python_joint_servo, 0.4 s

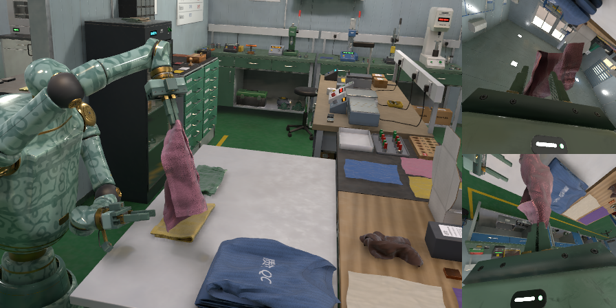R joints 146 -4 -105 54 153 -135 144, 565 -42 1243, 39 -36 -85, 69 72 1, 2. L joints 41 -13 -74 87 -44 -98 121, 511 -116 968, 97 8 21, -2 96 -27, 42. Torso joints 248. Base. Camera 974 -1239 1599, -18 92 -34, 98 21 5
right.servo_j([2.547, -0.077, -1.829, 0.948, 2.679, -2.362, 2.515])
right.gripper.move(0.002)
left.servo_j([0.723, -0.220, -1.290, 1.516, -0.776, -1.711, 2.118])
left.gripper.move(0.042)
torso.move(0.248)
base.move(0.000, 0.000, 0.000)

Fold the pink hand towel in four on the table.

right.servo_j([2.548, -0.078, -1.830, 0.947, 2.680, -2.362, 2.516])
right.gripper.move(0.000)
